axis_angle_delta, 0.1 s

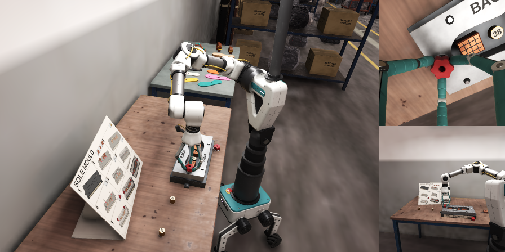R 495 164 86, 0 0 -100, -100 3 0, 30, tips 0 -21 199, 18 11 199, -19 11 199. Base. Camera 876 994 900, -34 -77 -55, -93 36 7

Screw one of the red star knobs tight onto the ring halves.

position: -0.4 0.1 0.1; rotation: 0.45 0.09 0.89 0.3; gripper: 1.5; thumb: 0.0 0.8 -0.2; index: -1.2 -0.4 -0.4; middle: 1.1 -0.7 -0.4
base: 0.0 0.0 0.0
